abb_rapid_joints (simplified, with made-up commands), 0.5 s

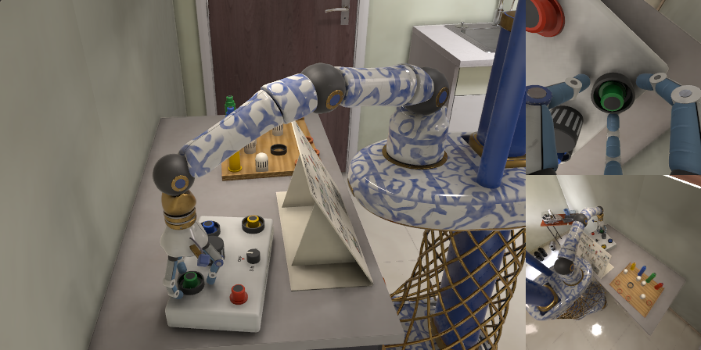R joints -33 69 -13 46 13 67 25, 618 304 874, -1 0 -100, 100 -3 -1, 65, tips 0 -41 146, 35 20 147, -35 20 146. Torso joints 577. Base. Camera 494 1039 1552, -4 -86 -51, -100 6 -3
MoveAbsJ [-33.4,69.3,-12.9,45.6,13.3,66.6,24.8], v10, fine, tool0;
g_MoveTo 64.6;
Set_thumb [0.0,-40.6,146.3];
Set_index [35.1,19.7,146.6];
Set_middle [-34.8,19.8,146.3];
Set_torso [577.0];
Set_base [0.0,0.0,0.0];

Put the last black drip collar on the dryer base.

MoveAbsJ [-31.9,60.4,-13.2,52.6,12.4,68.5,22.2], v150, fine, tool0;
g_MoveTo 65.6;
Set_thumb [0.0,-40.8,146.3];
Set_index [35.6,20.6,146.6];
Set_middle [-34.8,19.6,146.2];
Set_base [0.1,-0.1,0.0];
